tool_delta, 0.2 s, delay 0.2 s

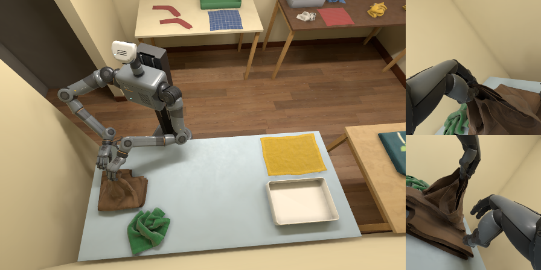R -639 1234 425, -2 70 -71, -2 -71 -70, 57, tips 17 10 124, 27 83 125, 6 84 125, -16 84 121. L -538 1131 319, -21 83 -52, 33 56 76, 0, tips 17 -42 121, 25 -58 125, 6 -58 125, -13 -52 121. Base. Camera 1329, 0 88 47, 100 0 0

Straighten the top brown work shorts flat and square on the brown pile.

R500500500500500500501t500500500i500500500m500500500r500500500 L501498495t503474487i498519492m500510496r500500499 B500500500
